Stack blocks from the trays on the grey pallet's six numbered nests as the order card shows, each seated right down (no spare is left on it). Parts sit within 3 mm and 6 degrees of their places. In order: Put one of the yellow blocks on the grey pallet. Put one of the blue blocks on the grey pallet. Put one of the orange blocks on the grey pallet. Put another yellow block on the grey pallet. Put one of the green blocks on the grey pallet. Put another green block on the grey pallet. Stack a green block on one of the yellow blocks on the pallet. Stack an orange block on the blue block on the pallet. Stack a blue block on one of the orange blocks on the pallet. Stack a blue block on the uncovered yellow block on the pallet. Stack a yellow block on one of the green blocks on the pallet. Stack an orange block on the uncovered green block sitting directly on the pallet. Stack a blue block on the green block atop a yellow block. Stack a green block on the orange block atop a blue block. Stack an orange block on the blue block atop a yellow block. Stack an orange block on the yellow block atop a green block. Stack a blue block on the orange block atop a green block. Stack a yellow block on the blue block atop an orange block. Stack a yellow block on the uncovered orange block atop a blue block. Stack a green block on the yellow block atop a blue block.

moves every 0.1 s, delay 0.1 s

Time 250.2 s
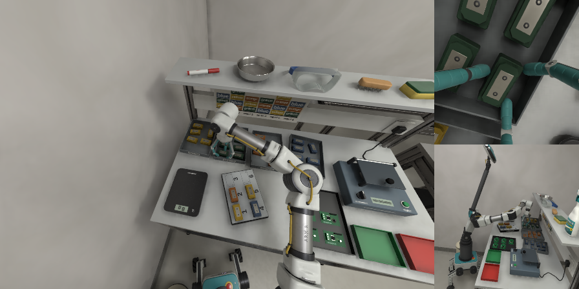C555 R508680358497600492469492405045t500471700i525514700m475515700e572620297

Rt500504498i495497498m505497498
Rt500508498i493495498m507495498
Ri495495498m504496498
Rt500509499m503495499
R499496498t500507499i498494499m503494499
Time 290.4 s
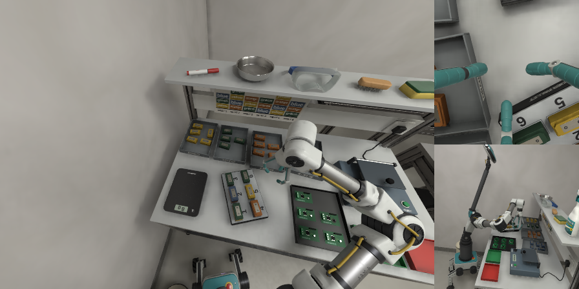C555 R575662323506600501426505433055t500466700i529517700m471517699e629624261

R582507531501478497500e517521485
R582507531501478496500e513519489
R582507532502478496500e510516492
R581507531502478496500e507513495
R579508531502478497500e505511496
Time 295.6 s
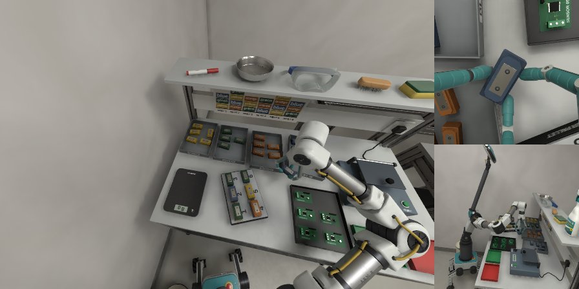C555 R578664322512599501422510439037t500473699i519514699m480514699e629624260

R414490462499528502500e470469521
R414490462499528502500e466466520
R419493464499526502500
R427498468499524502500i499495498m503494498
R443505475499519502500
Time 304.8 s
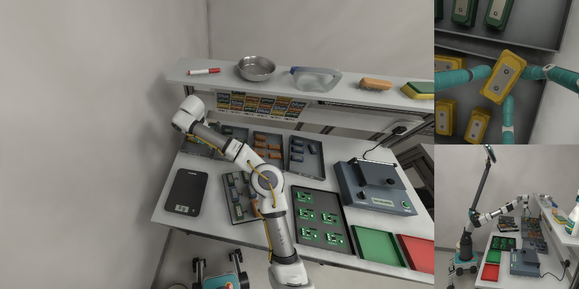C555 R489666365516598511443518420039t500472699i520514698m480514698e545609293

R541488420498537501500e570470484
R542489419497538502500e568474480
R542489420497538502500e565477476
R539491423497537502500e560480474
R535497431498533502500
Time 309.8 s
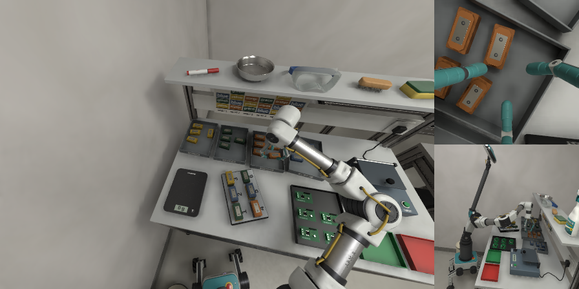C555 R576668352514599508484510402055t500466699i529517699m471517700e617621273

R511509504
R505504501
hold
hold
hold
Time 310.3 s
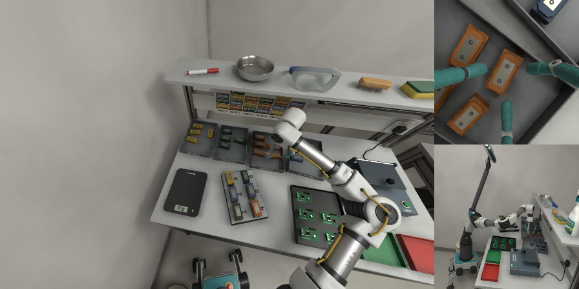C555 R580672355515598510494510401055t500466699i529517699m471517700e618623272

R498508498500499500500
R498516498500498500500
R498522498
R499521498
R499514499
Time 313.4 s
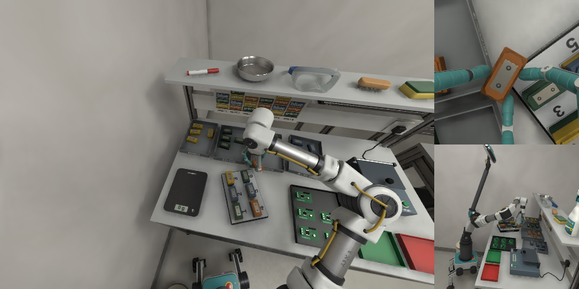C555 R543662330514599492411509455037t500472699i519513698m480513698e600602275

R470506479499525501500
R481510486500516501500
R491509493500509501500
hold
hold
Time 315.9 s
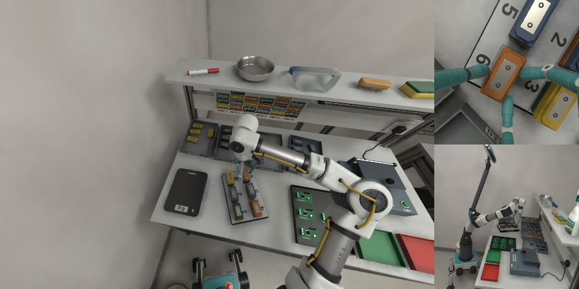C555 R532668324511598483402508483042t500469699i521514699m478514699e596602278

Rt500497500m494503501
Rt500499500
R499497499i502500500
R499490499m499500500
R501481499500499499500e496494498
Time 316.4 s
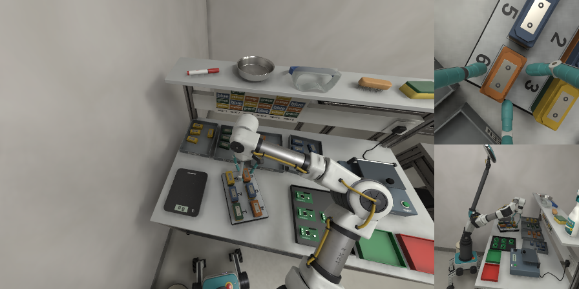C555 R532668324511598483402508483054t500466699i529517699m472517700e596602278

R506472500501495499500e497492496
R515469503502490499500e502493493
R534474509504483498500e516502491
R553483516506476498500e530511488
R570495520508470497500e544522485
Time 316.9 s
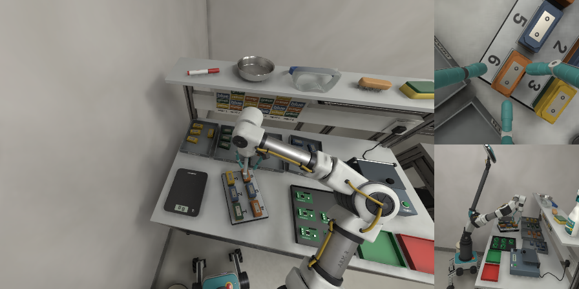C555 R539658326514598487405509472055t500466699i529517699m471517699e600600274

R580504523509466497500e553532481
R584510524510464498500e557537476
R585512524510463499500e557542473
R586513524510463500500e555544469
R586513524510463500500e552547466
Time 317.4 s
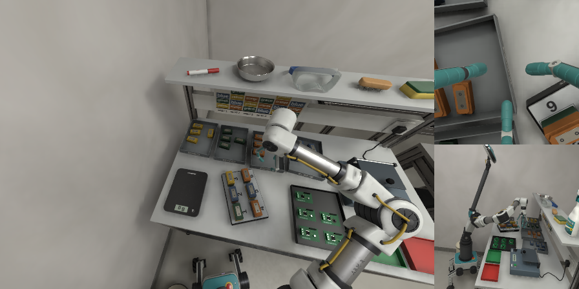C555 R571660337516598507427516433055t500466699i529517699m471517699e621614264

R587514524510464501500e547547464
R584514524510465502500e540544465
R576515521509468502500
R564516517507472502500
R545517512506479502500
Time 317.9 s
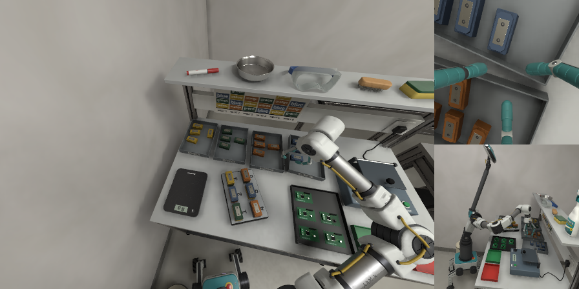C555 R602666348505597524464524410055t500466699i529517699m471517699e636630251

R528515507504485501500
R514509503
hold
R501500500
hold
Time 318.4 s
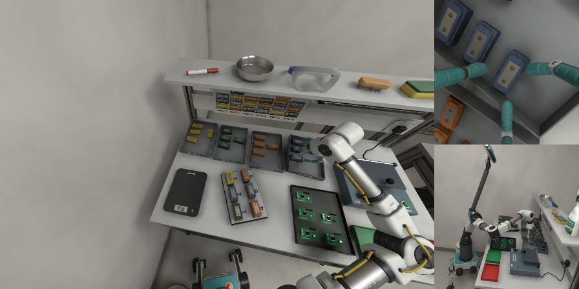C555 R611671351499596528480527406055t500466699i529517699m471517699e638635248

hold
R499500498
R498508497497500501500
R498518497493500502500
R498523498492500502500
R499522499
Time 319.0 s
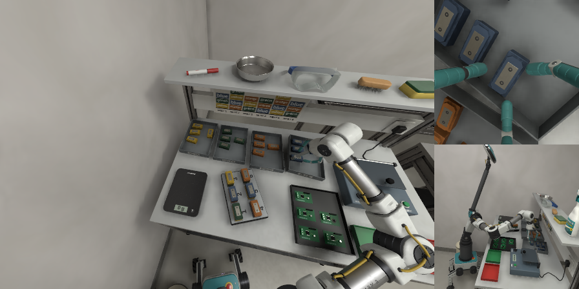C555 R611675351498597524479524405055t500466699i529517699m471517699e638635250

R499514498497500501500
hold
hold
R499500499i501500501
hold
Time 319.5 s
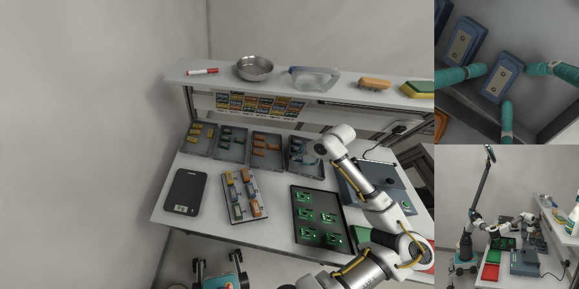C555 R611680350497598520479519404054t500466699i529516699m471517699e638636250

Ri501501501
Rt500503500i499499501m502498500
Rt500508500i494496500m504497500
Rt500505500i496498500
Rt500505500i496498500m504498500
Rt500499500i500501500m504497500
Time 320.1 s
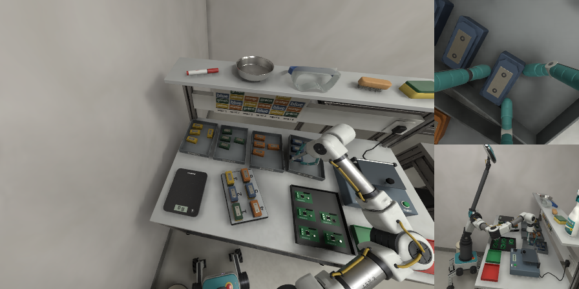C555 R611680350497598520479519404046t500471700i526514699m475515700e638636250

R499499499m504497500
R499497499t500504499i497499500m503498499
R499490498500501500500t500509498i492496499m507496498
R497481497500502500500e496490504
R492469494500506500500t500508498i494495498m506495498
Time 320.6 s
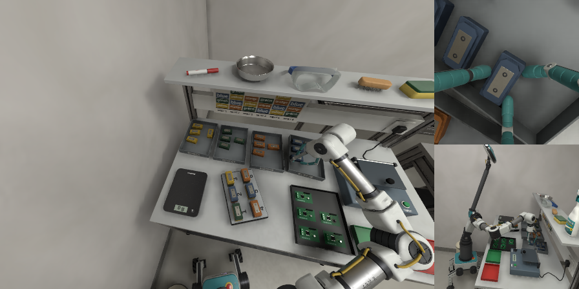C555 R611678350497598520478519404039t500472699i521514699m479515699e637635250

R484462488500510500500i497496499
R469464477499514500500t500507499m504494498
R454470466499518500500
R440477455499521500500e498489498
R431481449499524500500e497486498
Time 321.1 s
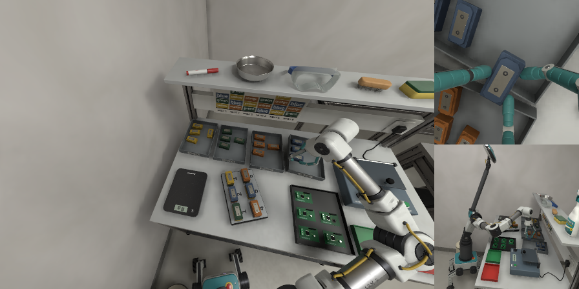C555 R599666341501598520460519410038t500473699i520513698m480514699e636630250

R426484444498525501500e494482501
R425485443498526501500e489477506
R424486443498526501500i498496499m503493499e486473508
R424485442498526501500e481468511
R423485442498526502500e476467516
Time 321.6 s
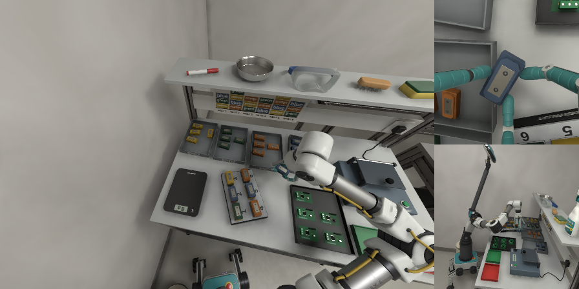C555 R570660320507598518432518429038t500472699i520513698m479514699e632620252

R423485442498526502500e471464518
R423488442498526502500
R423491442498526502500e461463522
R423493442498526502500e456462522
R424495443498526502500t500508498i499496499e451467526
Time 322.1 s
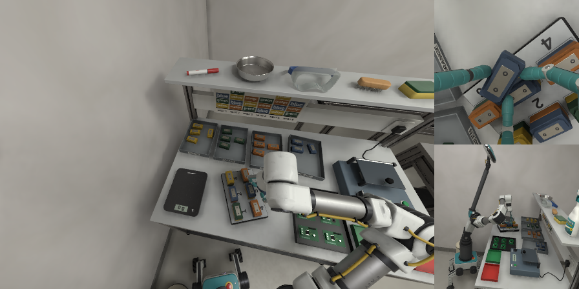C555 R541656298511598514411516457038t500472700i520513698m479514699e618604260

R431500448499524502500e452471523
R440505455499520502500e457480522
R457511468499515502500e470494521
R473513479498510502500e482502517
R487511489i500496500
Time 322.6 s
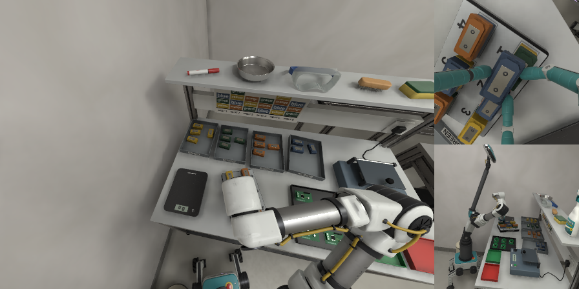C555 R521658281513599510403515481038t500473699i520513698m479514699e602595268

hold
hold
hold
hold
hold
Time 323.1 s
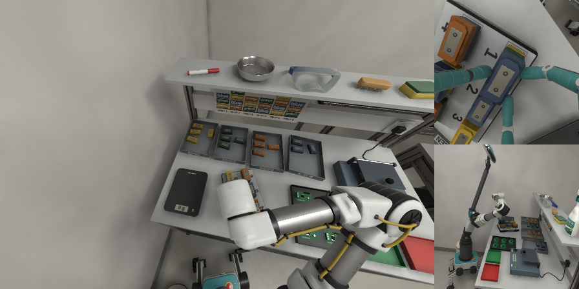C555 R520660280512599509402514483038t500473699i520513699m480514699e601596270

R500500501497500501500
R500502503493501501500
R501504503
R500505501
R499505499
R499504498
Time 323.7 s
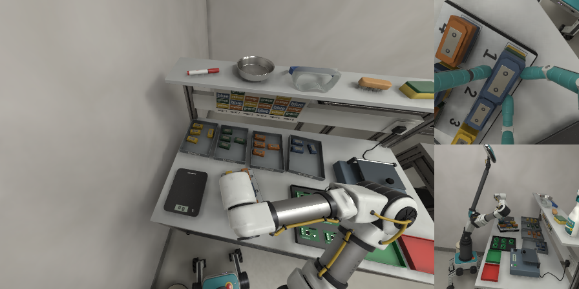C555 R520662281511599502402512483038t500473699i520513699m480514699e602598271

R499503498
R499502498
hold
Ri501496500m503493499
hold
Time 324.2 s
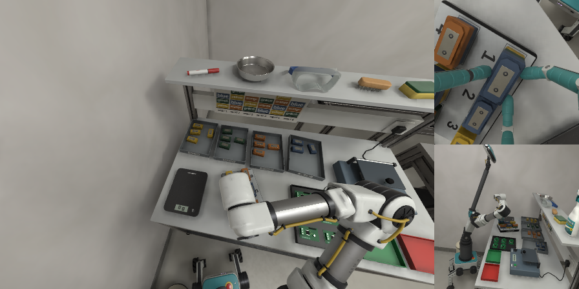C555 R520663281511599502402512483039t500472699i520514699m479514699e602599272

hold
Rt500504499i500498500m501497499
R499499499t500501500i499500500m500500499
Rt500499500i501501500m499501500
Rt500498500i502501500m498501500
Rt500498500i503501500m498501500
Rt500498500i503501500m497501500
R499498498t500496500i506502500m494502500
Rt500497500m494502501
Ri504501501
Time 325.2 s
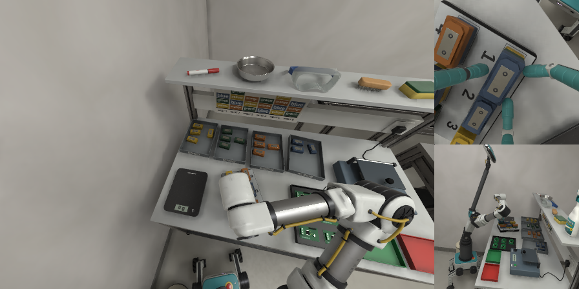C555 R520663280511599502402512483052t500467699i527516699m473517699e602599271

R499497499
R500491499m499500500
R500483500i501500500
R499474505500497500500
R497471515500494499500
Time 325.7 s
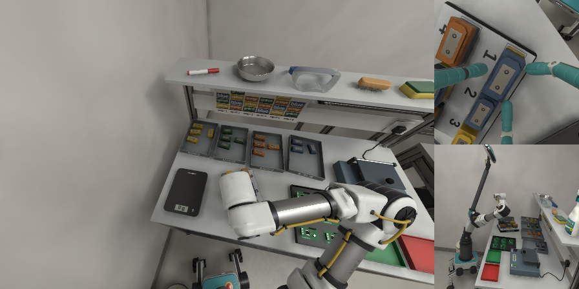C555 R520659281511599502402511483055t500466699i529517700m471517700e602598271

R496476534501487498500e490502509
R494485553502482497500e487509517
R493494569503477497500e484516524
R492501578504474497500e483518525
R492506583505473497500e483514521
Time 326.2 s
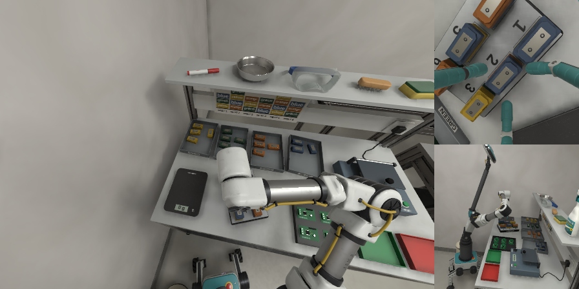C555 R518653302513599507409514460055t500466699i530517700m471517700e596600277

R492508584505472497500e482514520
R493509585506472497500e481516521
R493510585506472498500e483521522
R494514584506472498500e485525522
R494519582507472499500e485526522
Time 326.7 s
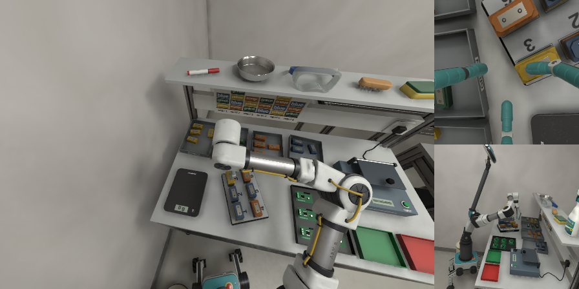C555 R515657336511598516431519430055t500466699i530517700m471517700e588606285

R494523580507472499500
R494525577507473499500
R494526568506475499500
R496526556505479500500
R497522538504484500500e495518509
